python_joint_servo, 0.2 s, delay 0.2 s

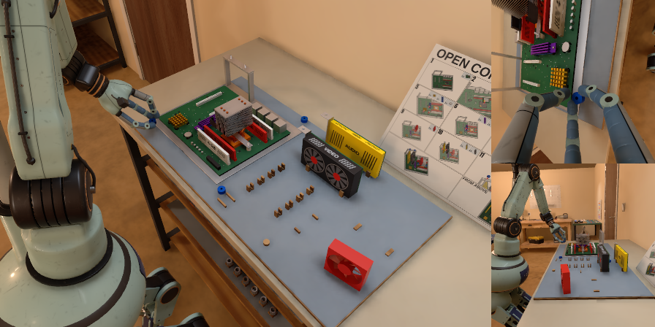R joints -66 18 130 -66 58 -32, 270 252 59, 58 -33 -74, -64 38 -67, 16, tips 0 -13 147, 16 8 150, -15 7 150. Torso joints 208. Base. Camera -37 -581 726, 42 56 -71, 78 -63 -4
arm.servo_j([-1.148, 0.313, 2.267, -1.151, 1.017, -0.551])
arm.gripper.move(0.016)
arm.move_thumb(0.000, -0.013, 0.147)
arm.move_index(0.016, 0.008, 0.150)
arm.move_middle(-0.015, 0.007, 0.150)
torso.move(0.208)
base.move(0.000, 0.000, 0.000)

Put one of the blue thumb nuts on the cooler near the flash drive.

arm.servo_j([-0.969, 0.294, 2.136, -0.962, 1.044, -0.646])
arm.gripper.move(0.002)
arm.move_index(0.012, 0.008, 0.149)
arm.move_middle(-0.010, 0.007, 0.149)
